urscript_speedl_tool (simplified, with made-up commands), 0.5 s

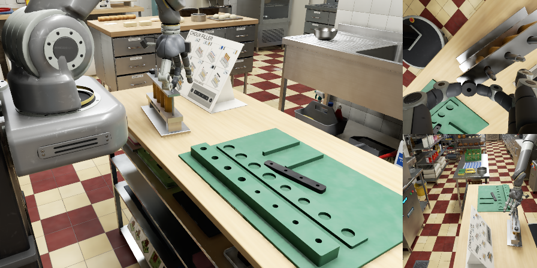R -97 361 1116, -1 100 2, 28 -2 96, 23, tips 0 -26 157, 30 103 173, 0 21 159, -30 99 175. Base. Camera 1375, 0 44 90, 100 0 0

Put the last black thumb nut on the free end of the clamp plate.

speedl(in_tool([0.000, 0.000, 0.023, 0.00, 0.00, 0.00]), a=5)
rq_move(240)
set_thumb([0.000, 0.000, 0.000])
set_index([0.000, 0.000, 0.000])
set_middle([0.000, 0.000, 0.000])
set_ring([0.000, 0.000, 0.000])
set_base([0.000, 0.000, 0.000])
